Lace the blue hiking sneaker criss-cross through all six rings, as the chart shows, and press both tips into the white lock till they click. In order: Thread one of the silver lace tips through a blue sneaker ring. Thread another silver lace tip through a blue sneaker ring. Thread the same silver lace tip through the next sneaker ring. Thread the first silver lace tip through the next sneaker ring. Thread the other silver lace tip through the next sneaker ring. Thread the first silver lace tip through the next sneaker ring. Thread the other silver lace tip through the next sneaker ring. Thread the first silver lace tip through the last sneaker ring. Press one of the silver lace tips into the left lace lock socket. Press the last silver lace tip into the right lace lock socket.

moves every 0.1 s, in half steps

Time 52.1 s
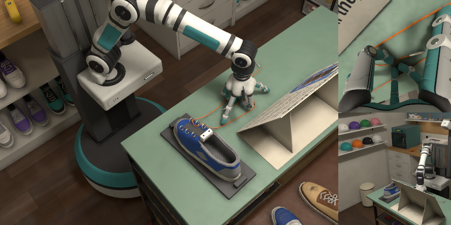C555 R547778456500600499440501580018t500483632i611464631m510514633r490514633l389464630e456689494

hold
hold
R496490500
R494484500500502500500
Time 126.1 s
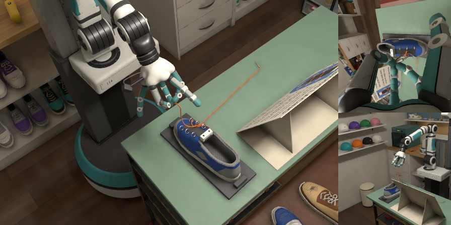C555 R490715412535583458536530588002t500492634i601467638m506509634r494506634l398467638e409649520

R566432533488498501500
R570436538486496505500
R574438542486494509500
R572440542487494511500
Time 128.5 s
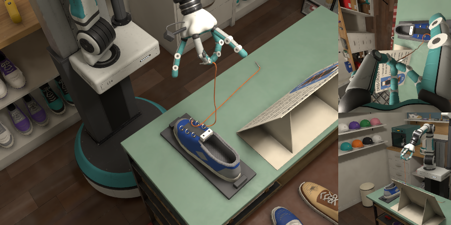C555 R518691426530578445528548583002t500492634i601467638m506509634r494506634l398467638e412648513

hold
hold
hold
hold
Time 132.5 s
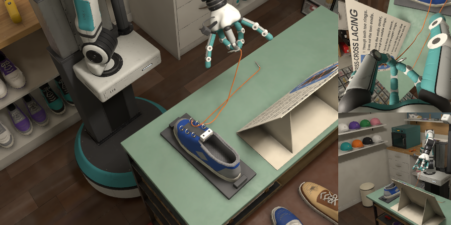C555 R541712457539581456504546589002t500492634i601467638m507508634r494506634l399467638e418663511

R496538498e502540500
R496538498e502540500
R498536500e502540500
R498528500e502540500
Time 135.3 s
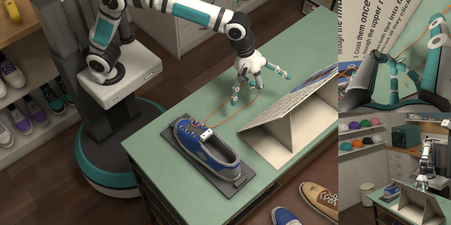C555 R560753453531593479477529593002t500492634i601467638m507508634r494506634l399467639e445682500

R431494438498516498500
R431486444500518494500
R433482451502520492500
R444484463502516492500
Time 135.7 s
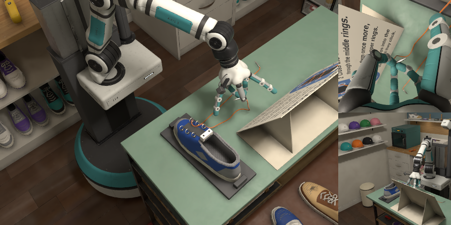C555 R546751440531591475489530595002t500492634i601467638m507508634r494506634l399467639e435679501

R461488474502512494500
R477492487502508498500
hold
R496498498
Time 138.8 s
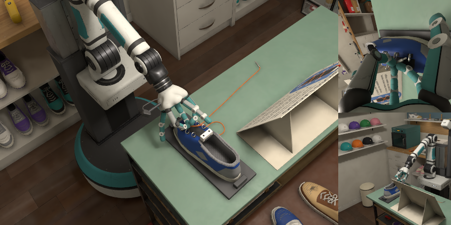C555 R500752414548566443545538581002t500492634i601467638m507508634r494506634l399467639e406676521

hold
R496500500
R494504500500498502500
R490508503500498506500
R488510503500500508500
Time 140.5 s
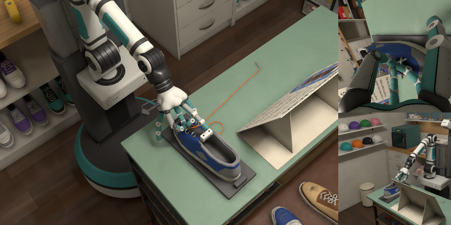C555 R497756414539574445545537581002t500492633i597469641m505509634r493506634l403468641e407676519

Ri496501502l504501502
hold
hold
Rt500502497i504499498m499496497r503499497l496499498
Rt500497498i511497493m502500498r500503498l488497492
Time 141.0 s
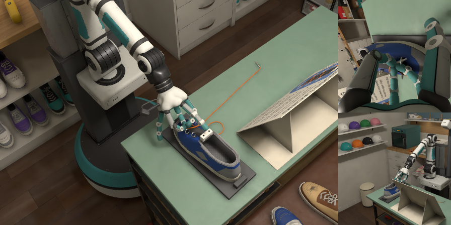C555 R497756414539574445545537581002t500492633i596469642m505509634r493506634l404468641e407676519

Rt500494500i513496491m503502499r499505499l485495489
Rt500494500i512496491m504502499r499506499l488496491
Ri509497493m504502500r500504500l492497493
Ri506498495m504501501l495499496
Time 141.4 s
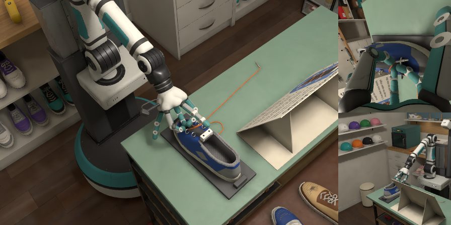C555 R497756414539574445545537581011t500486632i610464632m505511631r491511632l390464631e407676519

Ri504499497m505501502
hold
R496498500m505501502
R494496500m506501502
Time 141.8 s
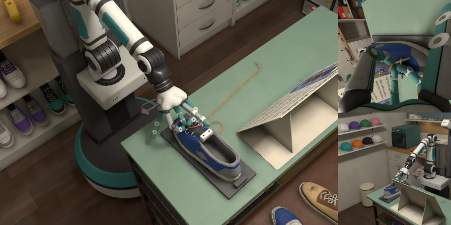C555 R497756414539574445545537581012t500486632i613464629m506512632r491511633l387464629e407676519

R492492502m506500502
R492488504m506499502
R490482507
R488478509
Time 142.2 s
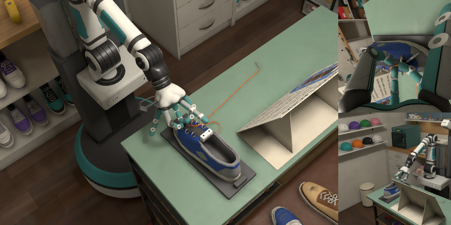C555 R495753416539574445545537581014t500486632i613464629m512512634r492512633l387464629e406676521

R492484506m500499500
Rm497500499
Rm496500499
hold
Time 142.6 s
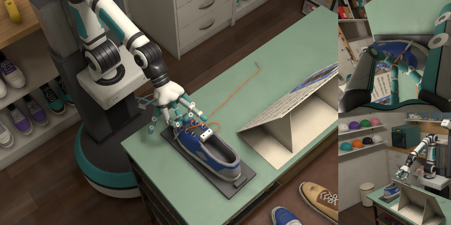C555 R495752416539574445545537581013t500486632i613464629m509512633r492512633l387464629e404677523

hold
hold
hold
R500500498
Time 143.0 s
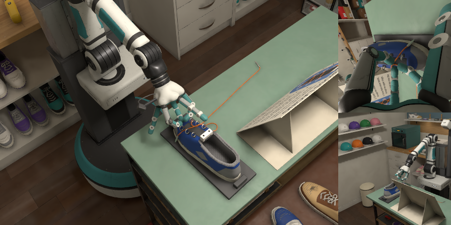C555 R495752416539574445545537581013t500486632i613464629m509512633r492512633l387464629e404677523

hold
hold
R498498500
hold
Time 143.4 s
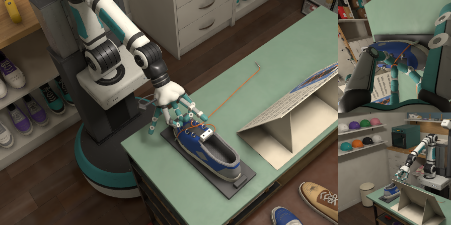C555 R495752416539574445545537581013t500486632i613464629m509512633r492512633l387464629e405677522

hold
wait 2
R494502498508498500500
R490504499518496497500
R482506495528496495500
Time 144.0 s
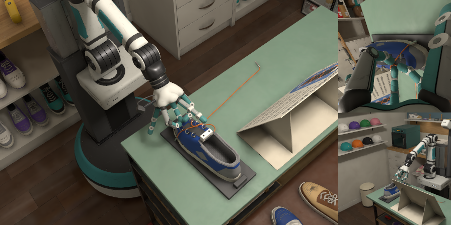C555 R494752416540577450544531584013t500486632i613464629m509512633r492512633l387464629e406676522

R478510495538494494500
R478510495542492496500
R478510495542492496500
R476510493544494496500
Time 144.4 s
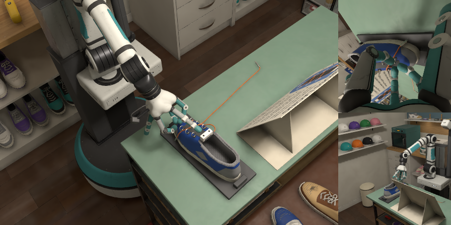C555 R490755416545585474541507591013t500486632i613464629m508512633r492512633l387464629e412676516

R476510493544494498500
R482508495534494498500
R488506499522496499500
R492502500512498499500
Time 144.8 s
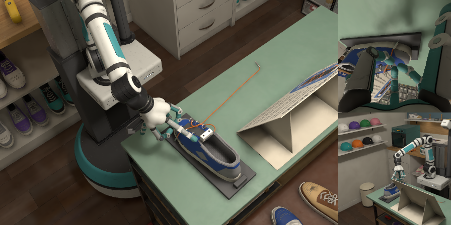C555 R486757416547588502536479591013t500486632i613464629m508512633r492512633l387464629e417676505

hold
hold
hold
hold
R498498498506514504500t500499500m500501500r499501500
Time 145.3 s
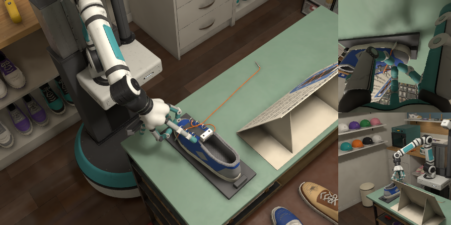C555 R485757416547588504538476590013t500486632i613464629m508512633r492512633l387464629e417676504

R494496494514530505500
R489492489524552507500
R487490485534570508500
R487490485539582510500
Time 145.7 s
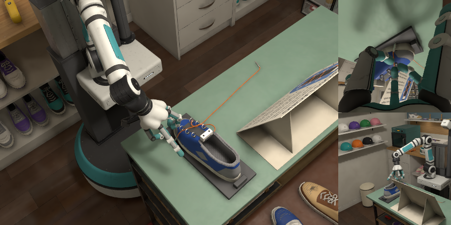C555 R483756413543590503573463558015t500485632i613464629m508512633r491513633l387464629e418676503

R485488483539588510500
R485488483537590510500
R485490483536588508500
R489496487537586510500
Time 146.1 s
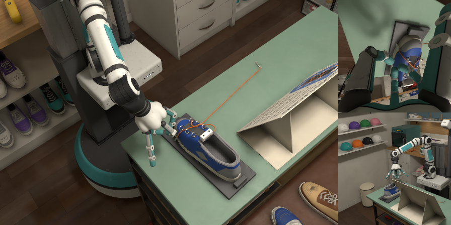C555 R481754410538592501592462497015t500485632i613464629m508512633r491513633l387464629e419676501

R493500490539586512500
R498508496539586512500
R500514500541586514500
R502516502539584516500
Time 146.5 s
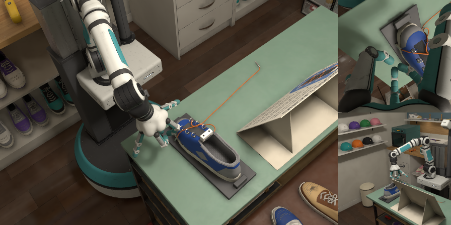C555 R480756409530595508565485425015t500485632i613464629m508512633r491513633l387464629e421677496

R504518500537580516500
R504524502531568514500
R504532504523552511500
R509536510512532507500
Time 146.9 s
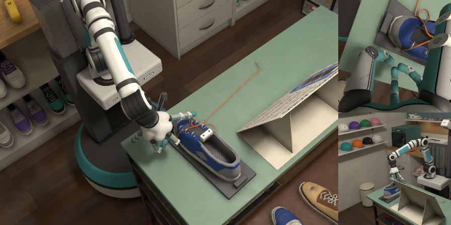C555 R481762409526595514527507404015t500485632i613464629m508512633r491513633l387464629e424679490

R513538511504514504500
R515534511
R515526511
R514518509
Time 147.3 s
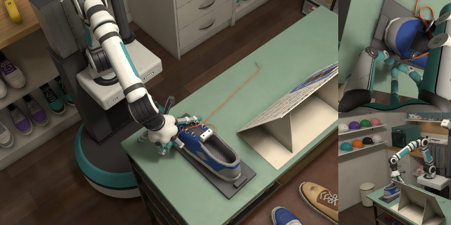C555 R485770411525596515521509403015t500485632i613464629m508512633r491513633l387464629e425679489

R512512507
R508506508
R502502506
R500500504m501499500
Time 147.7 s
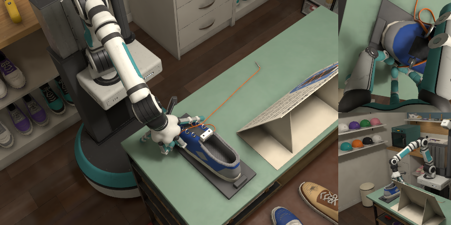C555 R487771412525596514521509403015t500485632i613464629m507513633r491513633l387464629e426679489

R500500502t500501500m501498500r501499500
Rt500504500m499495500r503496500
Rt500503500
Rt500499500m499495500r503496500
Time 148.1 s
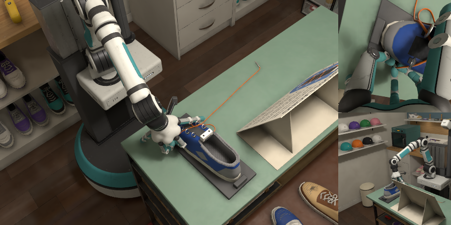C555 R487771412526596514521509403009t500488632i613464629m506511633r492510633l387464629e426679489

Rm498494499r504496499
Rm498494499r504495499
Rm497493500r505495500
Rm499496499r503498499
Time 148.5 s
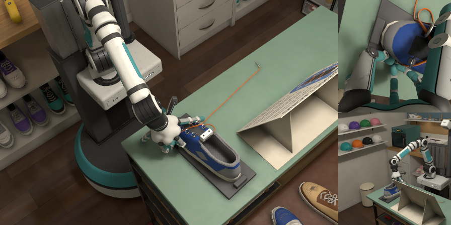C555 R487772412526596514520509403007t500485632i613464629m505509635r493506635l387464629e426679489

Rt500503498i499500501m498496496r504498496l502500502
Rt500505498i495501504m497495495r505497495l506501505
Ri493502506m498495495
Ri494502505r504498497l506502505
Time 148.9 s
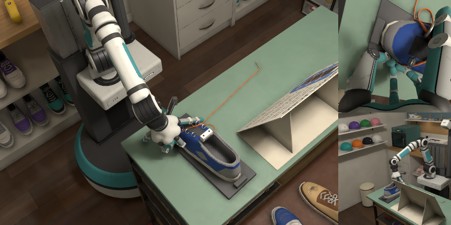C555 R487772412526596514520509403003t500489631i609465633m505508634r493504633l392465633e426679489

Ri494502505l506502505
Ri494502505m498496497l506502505
Ri494502505r505499497l506502505
Ri495502504
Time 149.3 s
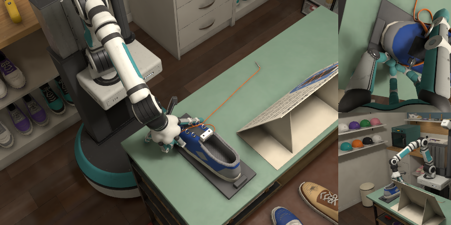C555 R487771412526595515520509403002t500489631i606466635m504508633r493503632l398467639e426679489

Ri496501503r505499498l501501501
Rl499500499
R496496500
R492490498
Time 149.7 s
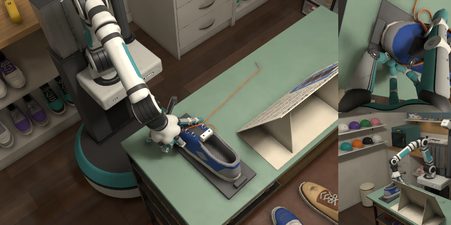C555 R487771412526595515521509403002t500489631i605465636m504508633r493503632l401468641e426679489

R488480497
R486474495m498497498r504501499
R488476493i500500499m497497498r504501499l495498496
R490482495
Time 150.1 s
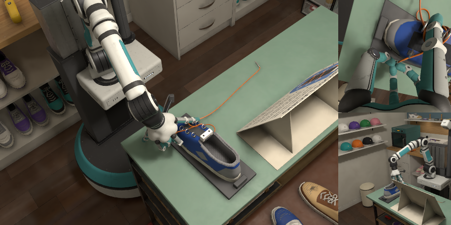C555 R485766411525596514521509403002t500489631i601468640m505507633r494503632l402468641e425679490

R494490498
Ri504498497l494498496
Ri506498496l493498495
Ri506498495
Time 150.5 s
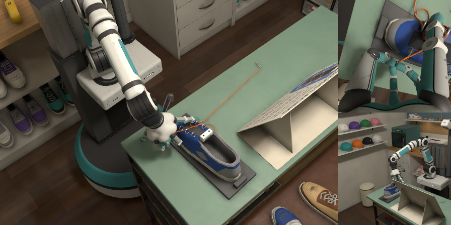C555 R484766411525596514521509403002t500489631i602467638m505507633r494503632l397467638e425679490

hold
Rl498499498
Ri504499497
hold
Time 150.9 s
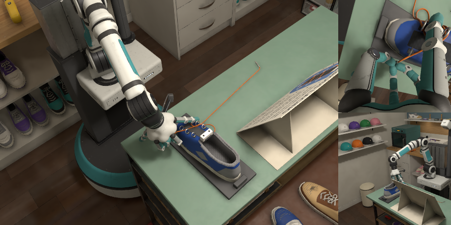C555 R484766411525596514521509403002t500489631i602467638m505507633r494503632l397466638e425679490

Rl497499498
R496496502
hold
R498498502
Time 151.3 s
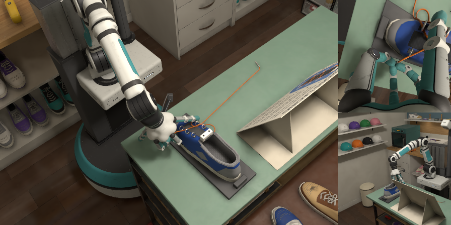C555 R484766411525596514521509403002t500489631i605466637m505507633r494503632l394465635e425679490

hold
hold
R496488500
R496474498
R498454496498500496500
